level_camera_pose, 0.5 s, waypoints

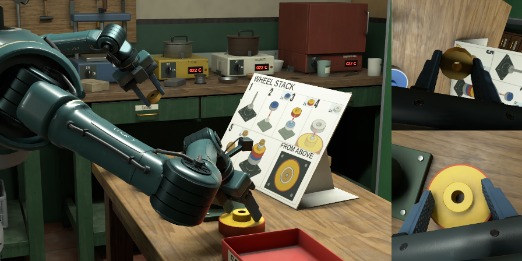R 99 470 1288, 41 79 45, 73 0 -68, 66. L -117 296 1724, 48 79 39, 77 -59 26, 40. Base. Camera 513, 0 22 98, 100 0 0
R525617572541579545573500432066 L471574681548579539577441526040 B500500500

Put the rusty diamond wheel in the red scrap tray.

R521586577535579550582500443066 L471574681548579540576441526000
